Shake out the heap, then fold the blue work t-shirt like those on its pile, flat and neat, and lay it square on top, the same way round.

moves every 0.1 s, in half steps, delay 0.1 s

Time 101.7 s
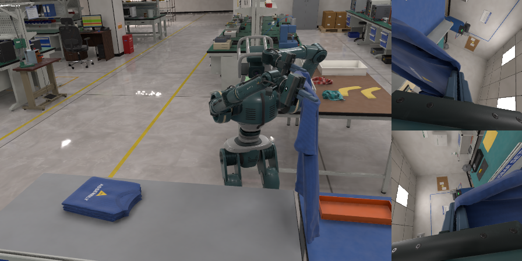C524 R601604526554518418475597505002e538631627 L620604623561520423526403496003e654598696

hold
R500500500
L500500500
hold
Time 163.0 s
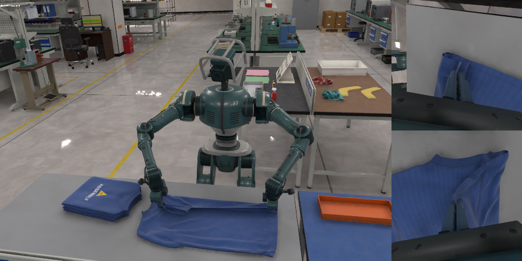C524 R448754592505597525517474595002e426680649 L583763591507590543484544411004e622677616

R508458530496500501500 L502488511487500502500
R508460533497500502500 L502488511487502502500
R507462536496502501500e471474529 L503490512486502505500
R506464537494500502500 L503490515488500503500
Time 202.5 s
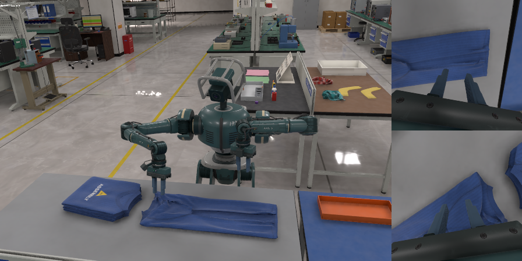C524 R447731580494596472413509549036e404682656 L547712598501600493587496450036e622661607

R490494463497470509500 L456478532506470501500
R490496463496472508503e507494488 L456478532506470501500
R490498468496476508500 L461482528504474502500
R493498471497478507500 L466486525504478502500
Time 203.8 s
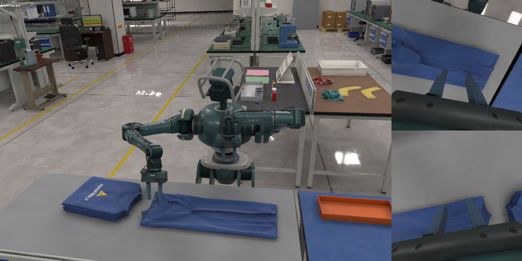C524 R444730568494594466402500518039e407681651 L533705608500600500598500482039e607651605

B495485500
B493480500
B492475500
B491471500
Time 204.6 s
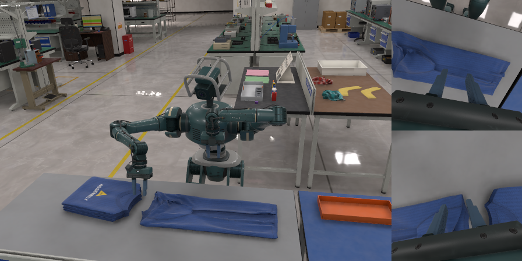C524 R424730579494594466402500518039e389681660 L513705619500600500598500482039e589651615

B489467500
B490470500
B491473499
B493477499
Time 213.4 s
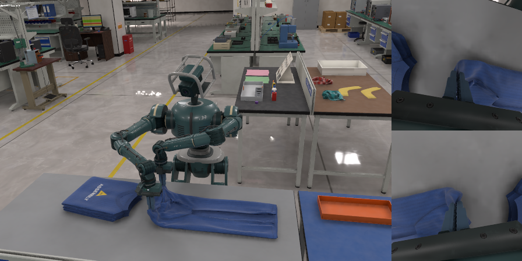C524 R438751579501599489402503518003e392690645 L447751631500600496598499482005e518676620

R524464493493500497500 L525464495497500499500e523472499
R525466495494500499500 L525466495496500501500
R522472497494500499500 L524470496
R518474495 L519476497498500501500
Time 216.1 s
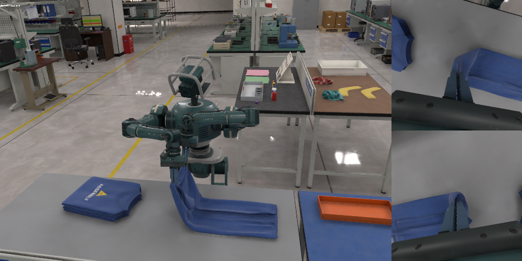C524 R470712573499594466402505518003e412670639 L479712625486598485598511483005e560655623

R555466489491502504500 L553466489497498509500
R557468488489502502500 L556468486497498509500
R556474486489500502500 L557472488495500511500
R559478487491500504500 L559478487496500512500
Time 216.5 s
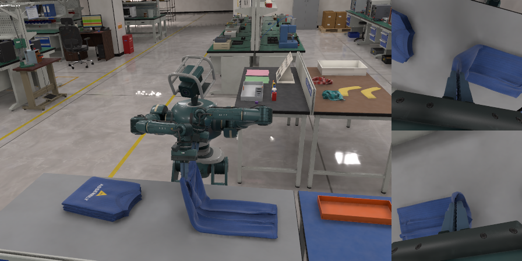C524 R482704570496591459402504518003e424666638 L491704623479596482597518483005e577656627

R562482488491500504500 L562484488499498513500
R560488486491500504500 L562488488499498513500
R554492488492500506500 L553492489498498511500
R547494490492500506500 L545494491499498510500
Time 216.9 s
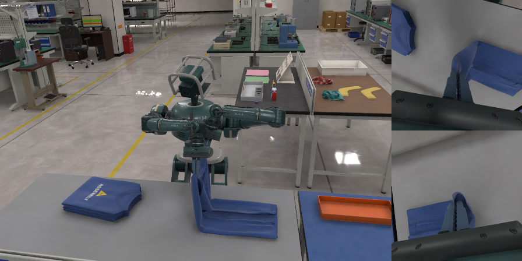C524 R495700568494588453402502518003e438665637 L505700620470593480595527483005e594663635

R534496494 L534496494500500507500
R523498494497500502500 L523498494499500506500
R511498495 L511500495
hold
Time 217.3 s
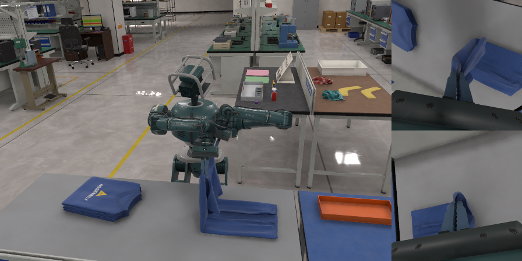C524 R503699566491586450402500518003e448665639 L512699619464591478593533484005e603668642

L500500500
hold
hold
hold
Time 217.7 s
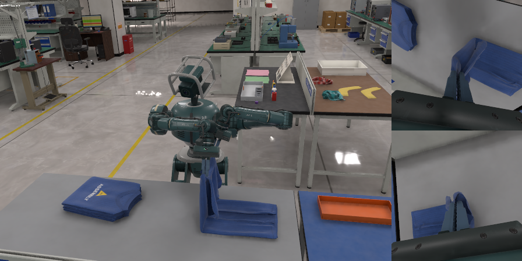C524 R503699566491586449402500518003e449665639 L513699618464591478593533484005e604669642

hold
hold
hold
R498500501 L498500501 B500501500
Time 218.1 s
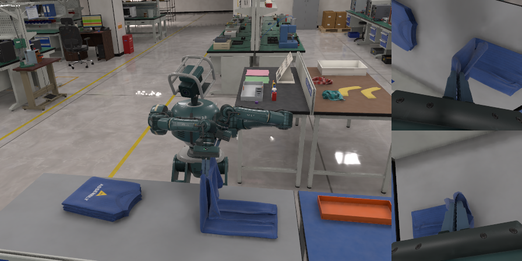C524 R503699566491586449402500518003e449665639 L513699618464591478593533484005e604669642

R496500501 L496500501 B500502500
R494500502 L494500502 B500503500
R491500501 L491500501 B500504500
R489500502e486492500 L489500502e493488497 B500505501
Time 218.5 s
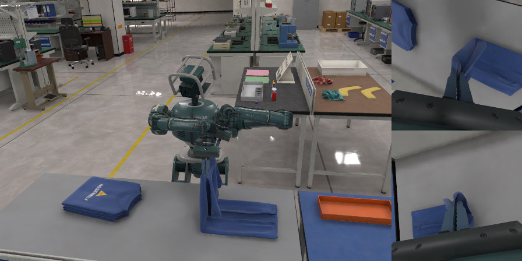C524 R503699566491586449402500518003e449665638 L513699618464591478593533484005e604668642

R487500502e484490501 L487500502 B500506501
R485500503 L485498503 B500507501
R483500504 L482500502 B500508500
R481498503 L482500502 B500509500
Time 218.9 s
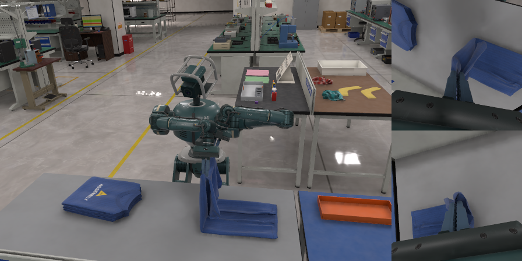C524 R503700566491586449402500518003e448663638 L513699618464591478593533484005e605666640

R478498503 L481500503 B500510501
R476500504 L477500506500502500500 B500511501
R475502505 L476500504 B500512501
R472500505 L473500503 B500513501
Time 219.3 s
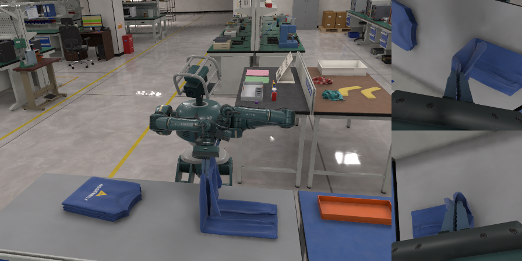C524 R503699566491586449402500517003e447663636 L513699618464591479593533484005e605664637

R472500505 L472500505 B500514501
R472500505500502500500 L472500505 B500514501
R470500506 L470500506 B500514501
R467500505 L468500507 B500515501
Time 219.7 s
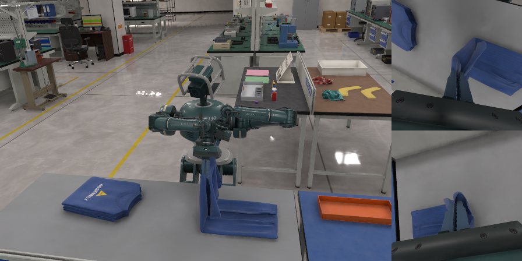C524 R503699566491586449402500518003e446663635 L513699618464591478593533484005e606662632

R466500506 L467500505 B500516501
R466500506 L469500504 B500516501
R466500506 L467500505e469482490 B500516502
R465500505 L466500506500502500500 B500517502
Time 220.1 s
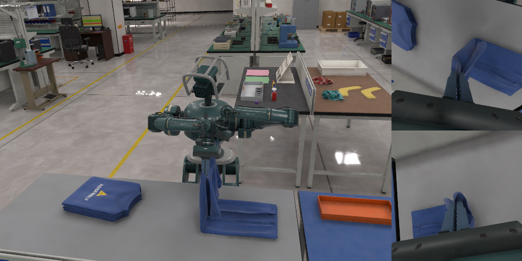C524 R503699566491586449402500518003e445663634 L513699618464591478593533484005e606659628

R466500506e467494508 L466498506 B500517501
R466502506 L466498506 B500517501
R463500506500502500500 L464500507 B500517501
R463500506 L464500507 B500517501
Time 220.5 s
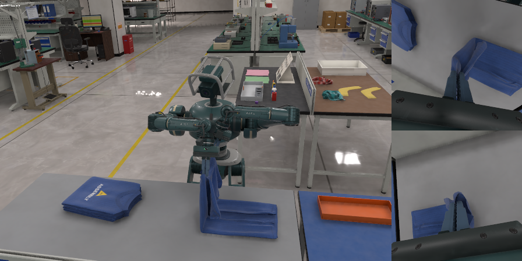C524 R503699566491586449402500517003e445662634 L513699618464591479593533484005e607656624

R466500506 L467500505 B500516501
R466500506 L467500505 B500516502
R464500507 L466500506 B500516502
R466500506 L466500506498502501500 B500516501
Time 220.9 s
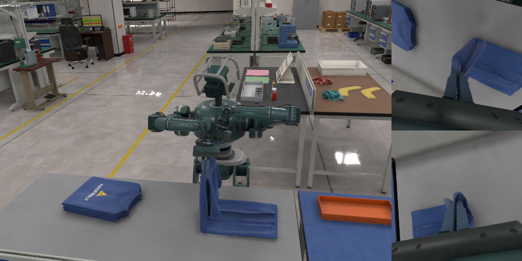C524 R503699566491586449402500518003e445663635 L513699618464591479593533484005e606654621

R467500505 L468500507 B500516501
R468500507 L470498506 B500515501
R470500506500502500500 L472498505 B500514501
R472500505 L472500505 B500514501
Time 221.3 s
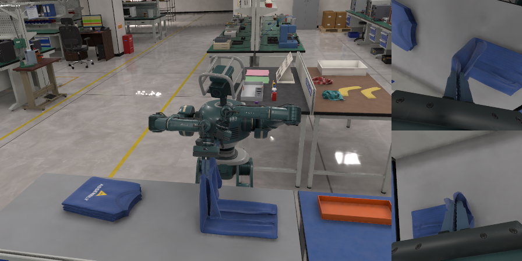C524 R503699566491586449402500517003e446663636 L513699618464591478593533483005e606653619

R472500505e479496512 L472500505e472490502 B500514501
R475500505 L475500505e474490501 B500513501
R475498505 L476500504e476494500 B500511501
R478498503 L478500503 B500510501
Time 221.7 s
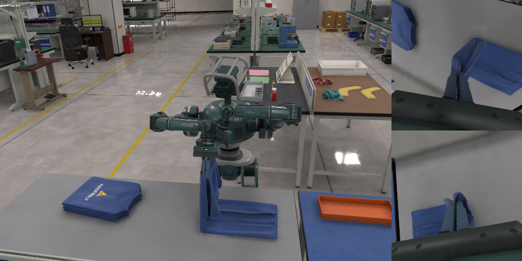C524 R504700566491586449402500518003e447663637 L513699618464591478593533484005e606651618

R479500502 L481500503 B500510501
R483500504 L482500505 B500509501
R483500504 L483500504 B500508500
R485500503 L485500503500502500500 B500507500
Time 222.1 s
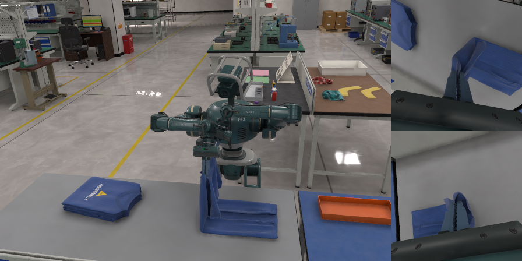C524 R504699566491586449402500518003e448664638 L513699618464591478593533484005e606650617

R487500502 L488500501 B500506501
R491500501 L491500501 B500505501
R491500501 L492500503 B500504500
L494500502
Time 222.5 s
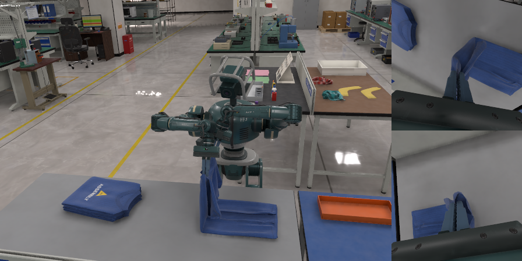C524 R504699566491586449402500517003e448664638 L513699618464591478593533483005e606650616

B500501500
R498500501
L498500501
R496498501 L496500501 B500502500
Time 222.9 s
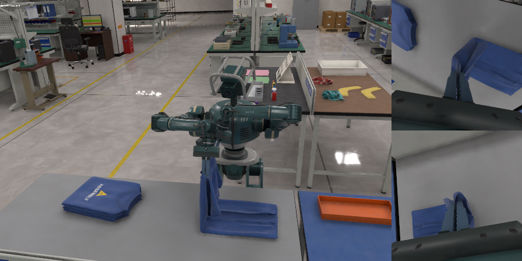C524 R504700566491586449402500517003e448664639 L513699618464591478593533483005e606650616

R493500500 L494500502 B500503500
R494500502 L494500502 B500504500
R491500501 L491500501 B500504501
R487500502 L489500502 B500505501
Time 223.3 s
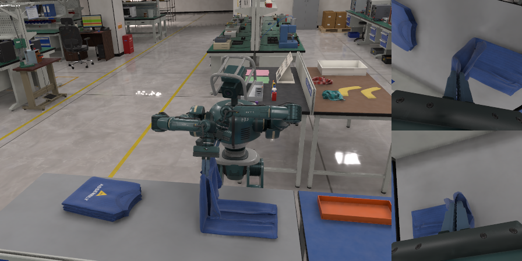C524 R504700566491586449402500517003e449665639 L513699618464591478593533483005e606650616

R487500502 L488500503 B500506500
R488500503 L487498502 B500507500
R485500503500502500500 L485498503 B500508501
R482500502 L483500504 B500508501
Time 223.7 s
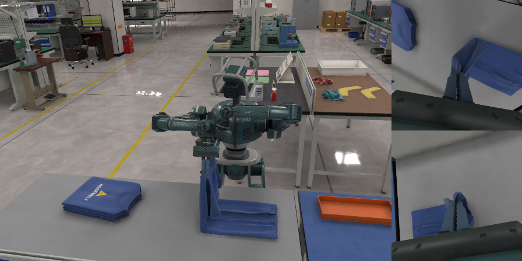C524 R503699566491586449402500517003e449665640 L513699618464591478593533483005e606650616

R482500502 L482500502 B500508501
R481500503 L481500503 B500509501
R479500505 L481500503 B500510500
R479500505 L481500503 B500510500
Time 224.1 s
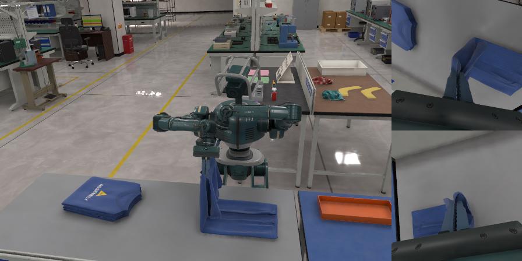C524 R503699566491586449402500518003e450666641 L513699618464591478593533484005e606650616

R479500505 L479500505 B500510501
R478500503 L478500503e480494506 B500510501
R478500503 L478500503500502500500 B500511501
R476500504 L479500505 B500511501
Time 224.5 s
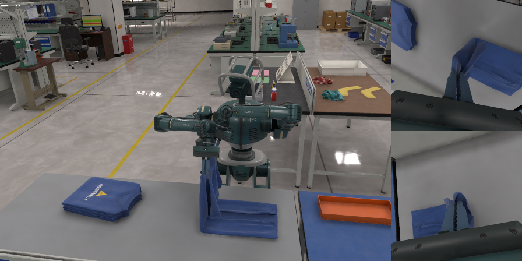C524 R503699566491586449402500518003e452667642 L513699618464591478593533484005e606649616

R479500505e487496513 L479500505 B500511501
R479500505 L479498505 B500510501
R479498505 L479500505 B500510501
R478498503 L479500505 B500510501
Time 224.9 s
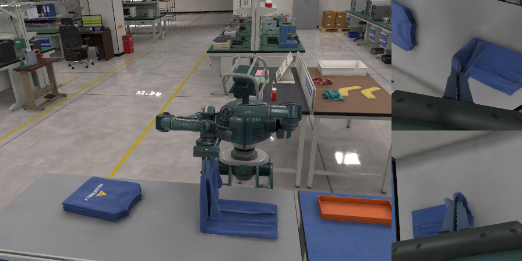C524 R504700566491586449402500518003e453666644 L513699618464591478593533483005e606649616

R479500502 L479500502 B500510500
R481500503500502500500 L482500502 B500509500
R481500503 L482500502 B500509501
R483500504 L483500504 B500508501
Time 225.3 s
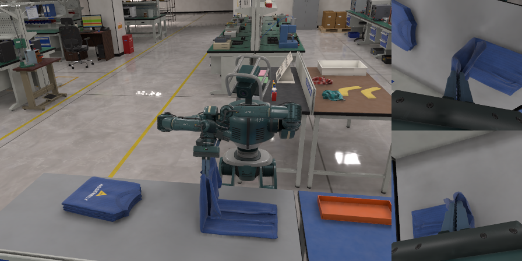C524 R503699566491586449402500518003e455667646 L513699618464591478593533484005e606649616

R485500503 L485500503 B500508501
R485498503 L485500503 B500507500
R487500502 L487498502 B500506500
R489500502 L489498502 B500505500
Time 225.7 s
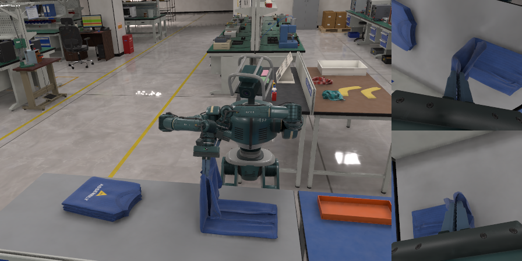C524 R503699566491586449402500518003e457668647 L513699618464591478593533484005e606650617

R491500501 L492500503 B500504501
R494500502 L494500502 B500504501
R494500502 L493500500
R496500501 B500502500
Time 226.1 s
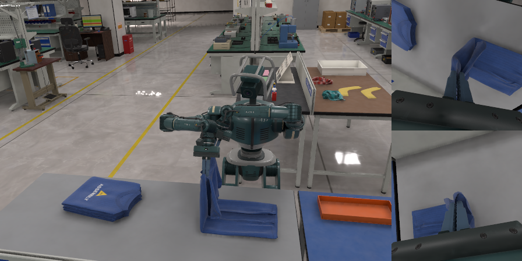C524 R504699566491586449402500518003e458669647 L513699618464591478593533484005e606650617

hold
hold
hold
hold
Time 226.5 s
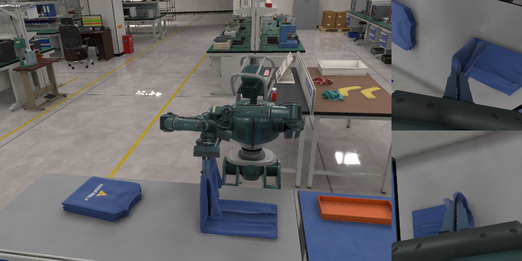C524 R504699566491586449402500518003e458669648 L513699618464591478593533484005e606650617

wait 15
R506502498 L506502498
R513506498 L513506498
R522512497503500501500 L522512497502500499500
R528516495504500499500 L528514495
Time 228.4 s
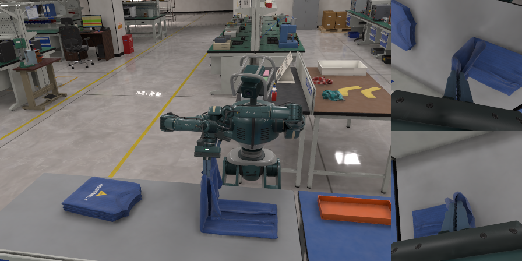C524 R505700566491586449402500518003e459669647 L515700618464591478593533484005e608650617

R535518495 L534518494502502499500
R538522496502500499500 L539522493503502498500
R540524495504500499500 L540524495
R539524493504500499500 L540524495503502498500
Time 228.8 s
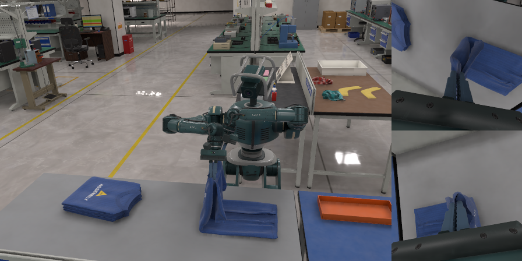C524 R512704565491587451402500518003e462669642 L522704617465592480593532483005e614652614

R539526493504500499500 L539526493
R539526493503500501500 L538528492
R537526494502500503500 L536528493502500499500e533504495
R536528493502500503500 L537528494e533506495
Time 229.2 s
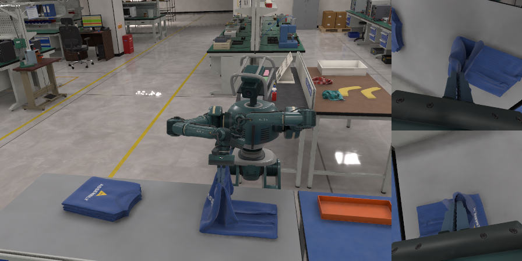C524 R521710563491589454402500518003e468671637 L530710615466592482593532483005e622655611

R534530494504500502500 L536528493502500499500
R534530494504500502500 L536530493
R534530494 L534530494502502499500
R534532494502500503500e530506480 L534530494
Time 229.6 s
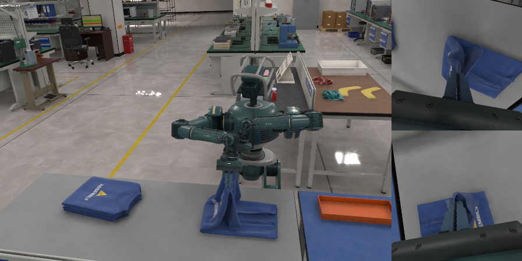C524 R529716562489590457402497518003e475672632 L538716614466592483594531483005e630657609

R533532492502500503500e533502480 L533532492502500499500
R532532493502500503500 L533532492
R527530494 L526528492502500499500
R523524494503500501500 L523526494
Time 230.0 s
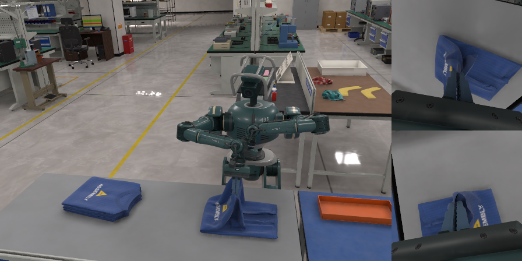C524 R536723561487590458402494518003e481674627 L546723613466593484594531483005e637661608

R517518496 L517520496
R511512498501500502500 L511512498
R507506500 L506506498
hold
